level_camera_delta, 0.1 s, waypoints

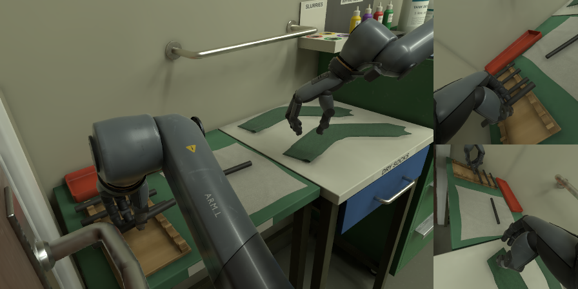R 201 323 647, 1 100 1, -97 1 23, 31, tips 17 23 123, 26 71 124, 6 71 125, -15 71 121. L -166 361 405, 1 100 0, 58 -1 -82, 10, tips 17 -33 123, 25 -59 124, 6 -59 124, -14 -58 121. Camera 425, -3 48 88, 100 7 0

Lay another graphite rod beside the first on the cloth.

R500500500501499500501t500500500i500499500m500500500r500500500 L538499546500500500490t501489497i500505498m500501499r500502499
